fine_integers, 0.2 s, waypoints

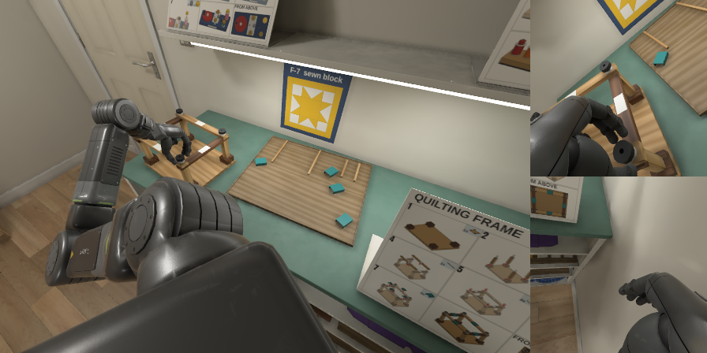R 277 -377 204, -25 4 -97, 95 -16 -26, 96, tips 15 -12 123, 21 106 124, 4 106 125, -13 107 122, -28 104 102. L 30 663 171, 0 0 -100, -84 -54 0, 33, tips 16 -23 125, 24 -71 126, 6 -71 126, -10 -41 60, -22 -40 55. Base. Head 62 46. Camera 26 71 618, 33 62 -72, 88 -47 0
27702,-37652,20388,-22410,-18913,2456,9600,1496,-1205,12306,2111,10566,12424,396,10634,12532,-1254,10669,12162,-2814,10436,10223,3048,66276,17100,-27552,15090,64,3291,1577,-2288,12480,2399,-7060,12551,601,-7097,12586,-1002,-4077,5971,-2181,-4037,5522,0,0,0,10822,7999

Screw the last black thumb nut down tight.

27696,-37649,20389,-22397,-18907,2447,9600,1492,-1200,12307,2112,10562,12425,393,10631,12533,-1256,10666,12164,-2816,10434,10224,3101,66252,17082,-30419,7891,56,3349,1490,-2297,12482,2445,-7087,12555,599,-7113,12583,-1006,-4037,6478,-2104,-3901,5828,-2,-2,1,10825,7999
